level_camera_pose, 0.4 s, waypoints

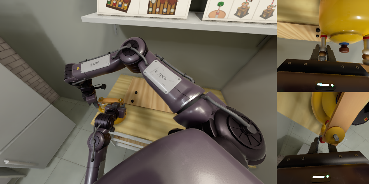R -282 524 356, 0 100 0, 40 0 -91, 27. L -110 513 343, 19 57 80, -97 0 23, 21. Base. Head -35 48. Camera 648, 0 74 67, 100 0 0
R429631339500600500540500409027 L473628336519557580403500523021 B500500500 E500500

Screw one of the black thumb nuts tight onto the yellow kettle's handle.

R430619339500600500540500408027 L473628336519557580403500523000 E501500
